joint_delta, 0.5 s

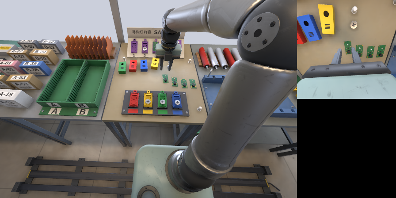R joints 17 15 33 105 -9 63 19, 488 88 66, -1 0 -100, 1 -100 0, 31. Torso joints 315. Camera 2 153 512, 54 3 -84, 5 -100 0

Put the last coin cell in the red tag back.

R488607465381454519484500
